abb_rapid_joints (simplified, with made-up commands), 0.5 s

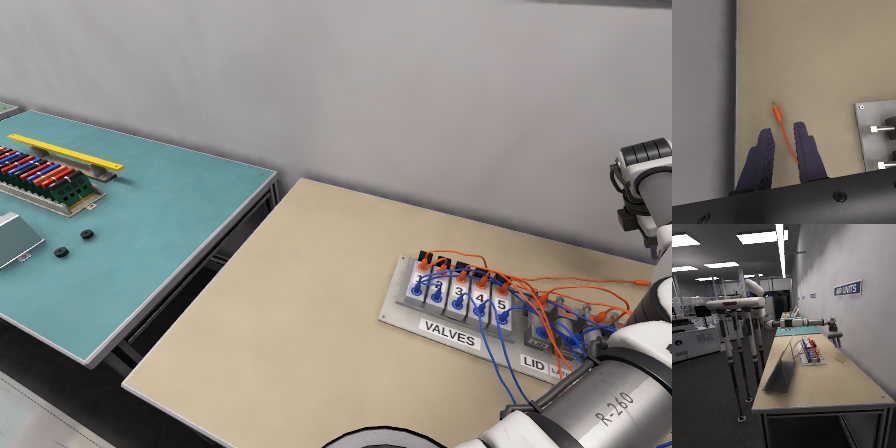R joints 47 97 -99 46 -114 84 83, 888 -407 131, 8 -57 -82, -99 -13 0, 21. Torso joints 656. Base. Camera 246 32 592, 67 29 -69, 39 -92 0
MoveAbsJ [46.5,97.0,-98.6,45.6,-113.6,83.7,83.3], v10, fine, tool0;
g_MoveTo 21.2;
Set_torso [656.0];
Set_base [0.0,0.0,0.0];

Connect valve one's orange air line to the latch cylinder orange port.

MoveAbsJ [48.6,95.0,-106.8,52.3,-126.4,74.1,90.6], v100, fine, tool0;
Set_base [0.0,-0.2,0.0];
